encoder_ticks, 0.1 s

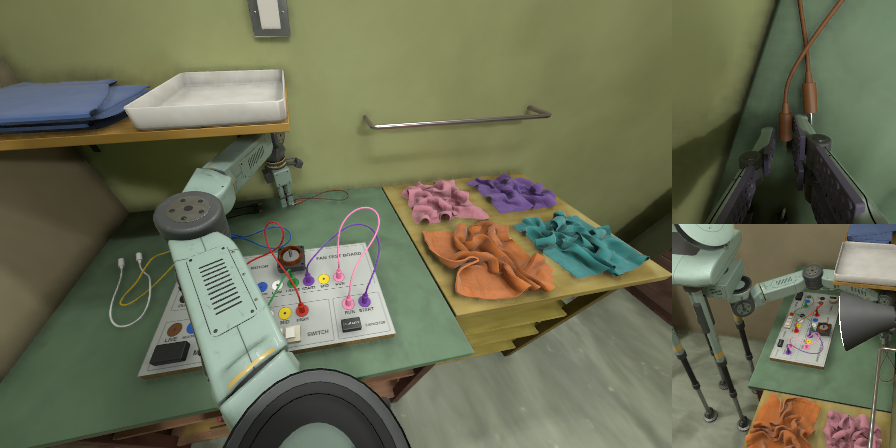R joints -33 99 94 57 80 86 46, 909 47 22, 9 -3 -100, -93 -35 -7, 17. Torso joints 558. Base. Camera 237 -15 513, 72 -13 -69, -18 -98 0
1671,3176,3121,2692,2961,3027,2575,17,558,0,0,2048

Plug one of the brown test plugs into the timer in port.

1691,3182,3136,2677,2970,3044,2566,17,558,0,0,2048
